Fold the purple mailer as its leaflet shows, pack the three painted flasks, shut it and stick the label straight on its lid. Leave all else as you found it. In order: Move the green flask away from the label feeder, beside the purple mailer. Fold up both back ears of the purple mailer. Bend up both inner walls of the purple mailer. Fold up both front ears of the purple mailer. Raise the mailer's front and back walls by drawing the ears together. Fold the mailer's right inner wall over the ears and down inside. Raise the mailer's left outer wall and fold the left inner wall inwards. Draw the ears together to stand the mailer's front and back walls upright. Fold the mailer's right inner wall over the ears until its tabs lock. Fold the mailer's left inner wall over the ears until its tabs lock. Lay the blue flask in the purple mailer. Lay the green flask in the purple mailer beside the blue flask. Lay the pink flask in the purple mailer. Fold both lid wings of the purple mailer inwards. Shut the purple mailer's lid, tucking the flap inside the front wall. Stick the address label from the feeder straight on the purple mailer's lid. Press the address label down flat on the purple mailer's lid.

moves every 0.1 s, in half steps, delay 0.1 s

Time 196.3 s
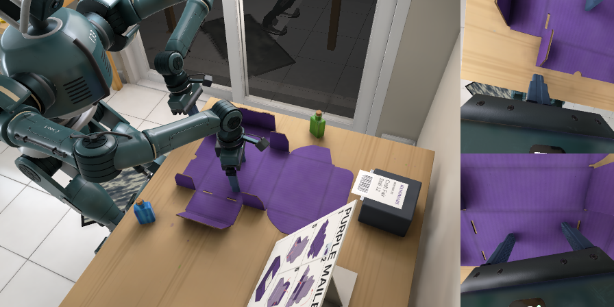C548 R486712418507600499484500401095e419647380 L457707462524597489462498407000e469630534

L521508494
L519494492
L522480491
L530472488
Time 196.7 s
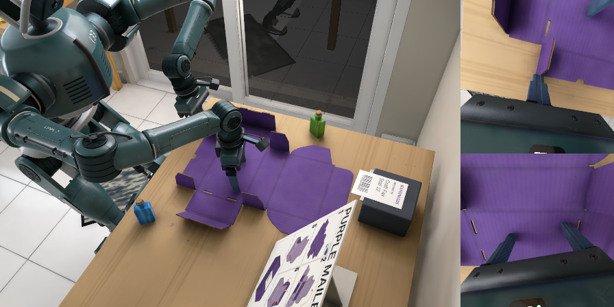C548 R486712418507600499484500401095e419647380 L461709461523597489461498408000e469632535

L538472487
L545476484
L548480480
L554488478
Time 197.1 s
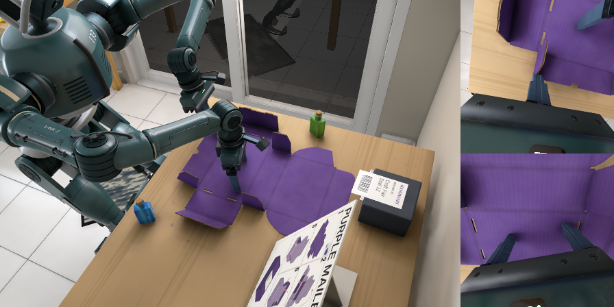C548 R487712418508600498483500401095e419647380 L467702459522597489461498408000e469629535

L554498478
L552510479500500500500
L546518481
L529518491
